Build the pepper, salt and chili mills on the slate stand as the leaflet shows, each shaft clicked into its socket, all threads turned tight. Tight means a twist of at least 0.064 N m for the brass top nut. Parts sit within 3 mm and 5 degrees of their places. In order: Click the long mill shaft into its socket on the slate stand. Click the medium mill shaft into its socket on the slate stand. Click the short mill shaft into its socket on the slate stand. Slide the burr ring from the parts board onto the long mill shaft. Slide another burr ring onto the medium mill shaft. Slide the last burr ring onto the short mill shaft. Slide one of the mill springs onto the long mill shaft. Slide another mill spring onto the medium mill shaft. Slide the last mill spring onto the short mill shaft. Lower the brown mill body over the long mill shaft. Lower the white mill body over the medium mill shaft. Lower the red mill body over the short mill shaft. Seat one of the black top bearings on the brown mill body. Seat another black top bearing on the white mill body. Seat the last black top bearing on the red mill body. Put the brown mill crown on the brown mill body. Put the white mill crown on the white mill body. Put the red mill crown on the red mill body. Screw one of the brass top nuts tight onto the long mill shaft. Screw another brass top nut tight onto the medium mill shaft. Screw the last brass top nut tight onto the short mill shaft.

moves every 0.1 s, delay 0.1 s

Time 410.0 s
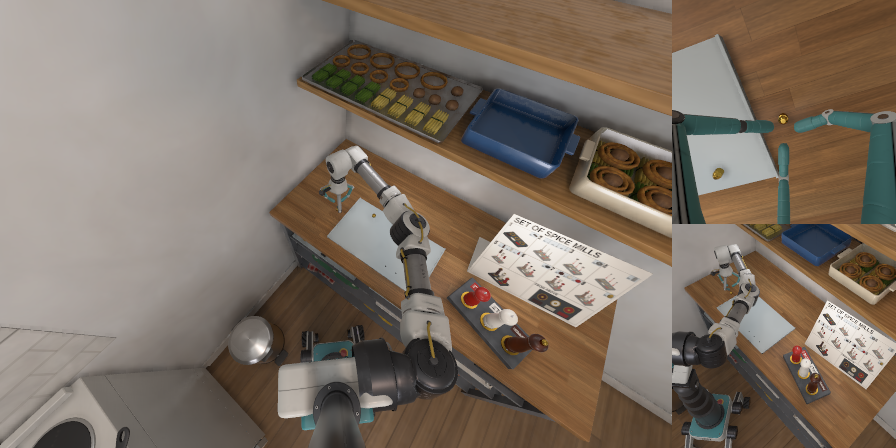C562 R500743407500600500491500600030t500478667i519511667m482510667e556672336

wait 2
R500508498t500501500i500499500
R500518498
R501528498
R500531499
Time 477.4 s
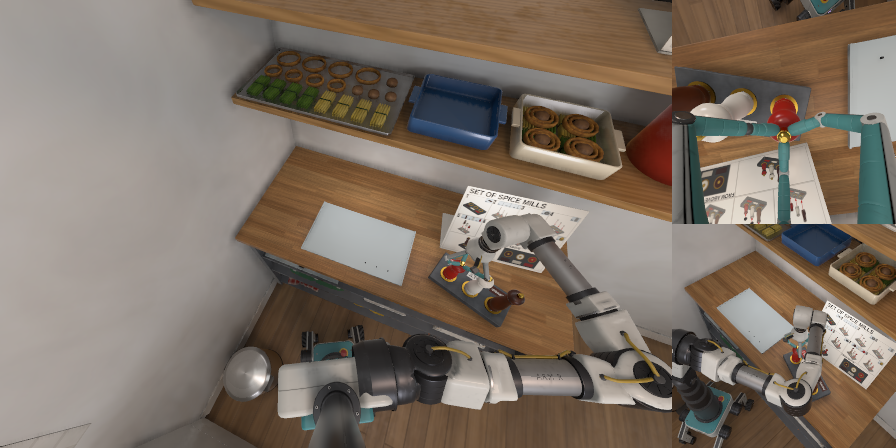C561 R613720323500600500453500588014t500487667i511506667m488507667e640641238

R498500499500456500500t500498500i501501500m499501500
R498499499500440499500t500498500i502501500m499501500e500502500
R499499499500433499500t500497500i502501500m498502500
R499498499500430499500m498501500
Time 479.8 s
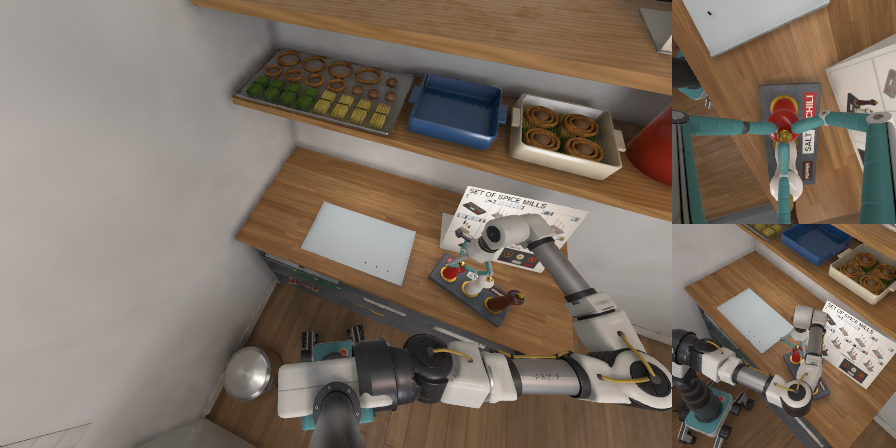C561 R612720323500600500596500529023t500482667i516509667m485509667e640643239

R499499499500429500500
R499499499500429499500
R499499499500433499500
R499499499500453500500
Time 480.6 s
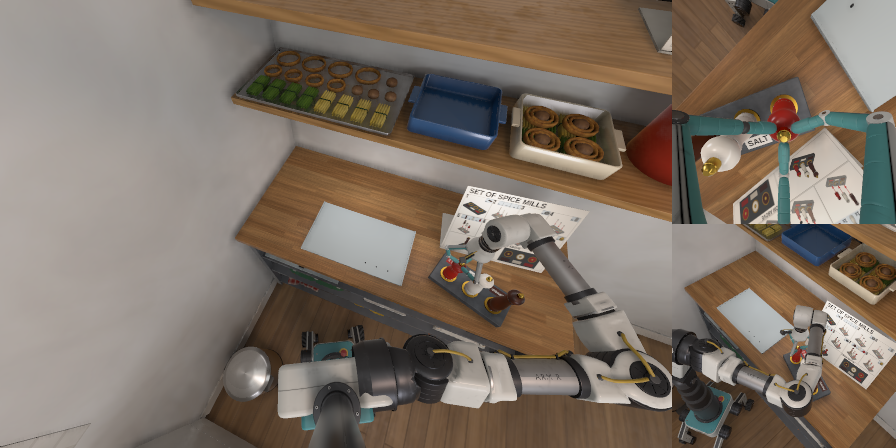C561 R612720323500600500503500600023t500482667i516509667m485509667e640644238

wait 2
Rt500504500i496498500m504498500
hold
Rt500504500i496498500m504498500
Rt500504500i500500501m504498500
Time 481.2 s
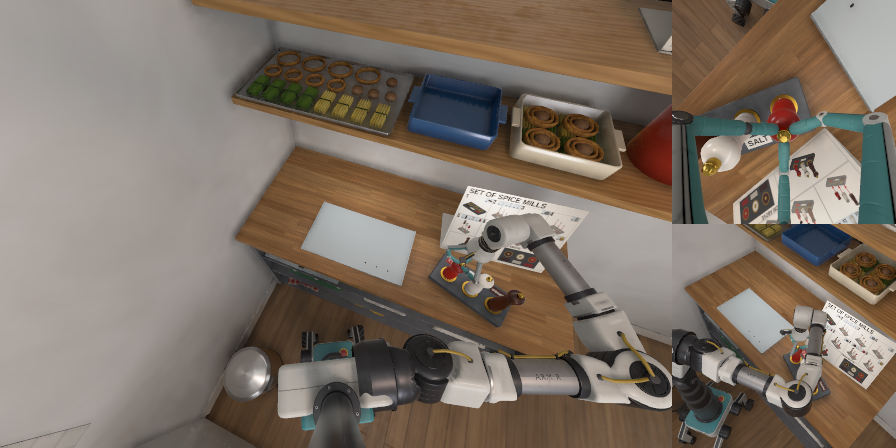C561 R612720323500600500504500600015t500486667i512507667m488507667e640644239

Rt500501499i498499499m501499499
Rt500502498i496498498m503498498
R498499499500512500500t500501499i497498498m502498498e500502500
R498499499500534500500
R499498499500554500500i498499499m502499499
R499499498500566500500
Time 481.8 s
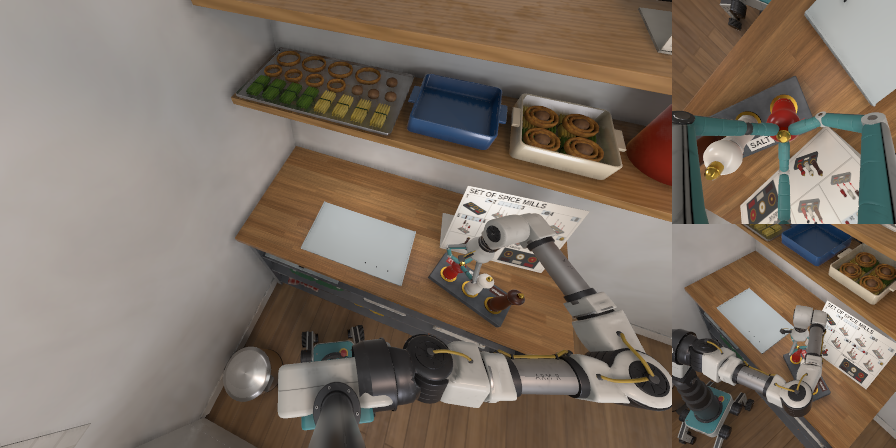C561 R612720323500600500517500599014t500486667i512506667m489507667e640644239

R499498499500569500500e500499499
R498498499500570500500t500502499m502498499
R498498499500570500500i497499498m502497498
R498499499501571500500e500501497
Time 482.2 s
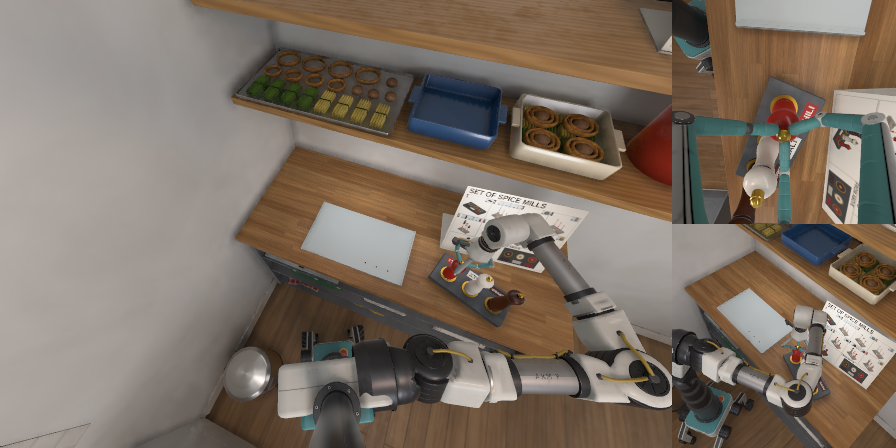C561 R612720323500600500575500566014t500486667i512507667m489507667e640644239

R499498499501571500500i497499499
R499498499500571500500
R499498499500570500500
R498499499500570500500
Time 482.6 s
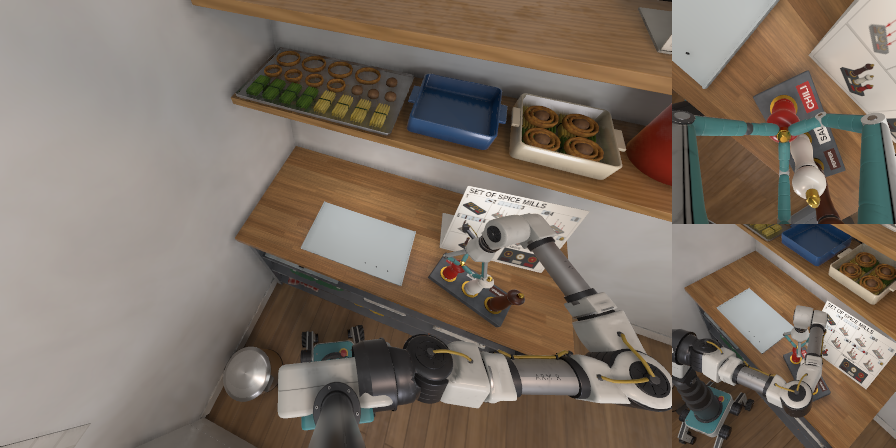C561 R612720323500600500598500480014t500486667i511507667m489507667e640644238

R498498499500570499500
R498498499500571500500e500500499
R499498499500571500500
R499498499500570500500
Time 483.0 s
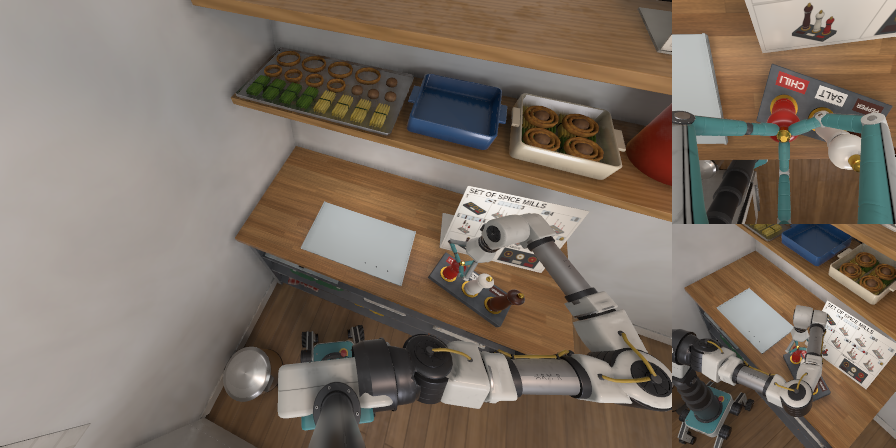C561 R612720323500600500552500414014t500486667i511507667m489507667e640643239

R499498499500570500500i498498499
R499499500500570500500
R499498500500571500500e500500500
R499498499500571500500
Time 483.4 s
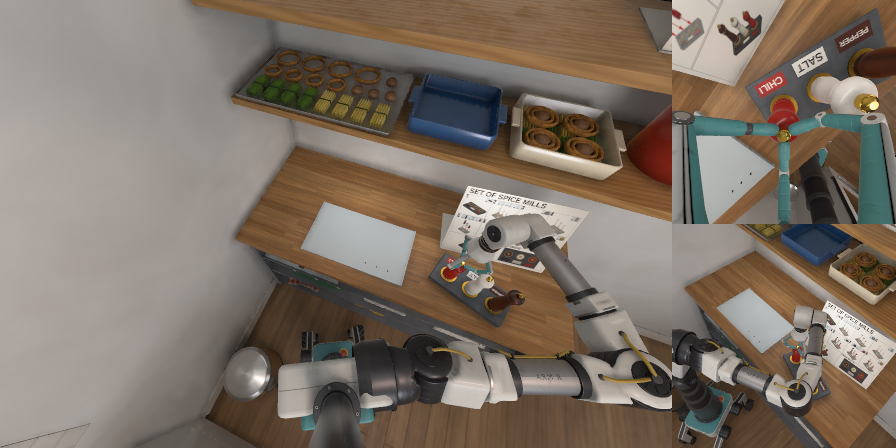C561 R612720323500600500472500404014t500486667i511507667m489507667e640642238

R499498499500571500500
R499499499500570500500
R499498499500570500500
R499498499500570500500e500500499
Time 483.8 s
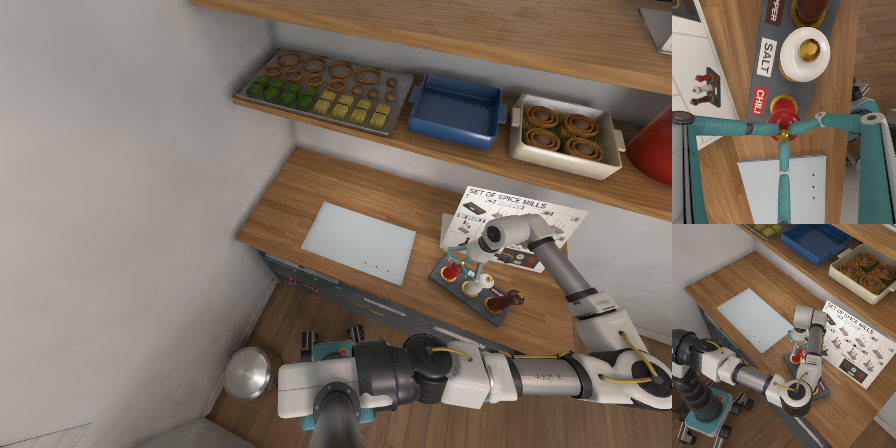C561 R612720323500600500411500455014t500486667i512507667m489507667e640642238

R499498499500570500500i497499498m502497499
R499499499500570500500
R499498499500571500500
R499498499500571500500
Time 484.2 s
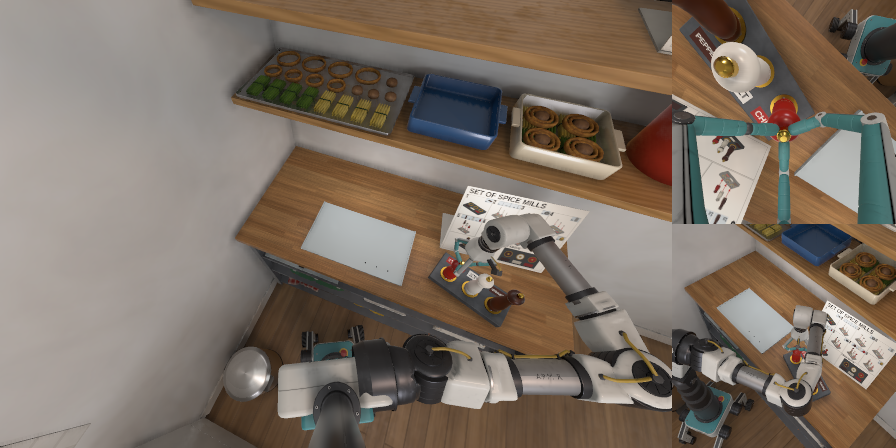C561 R612720323500600500406500535014t500486667i511507667m489507667e640642239

R499498499500558500500e500500499
R499498499500536500500
hold
Ri499499499m501498499
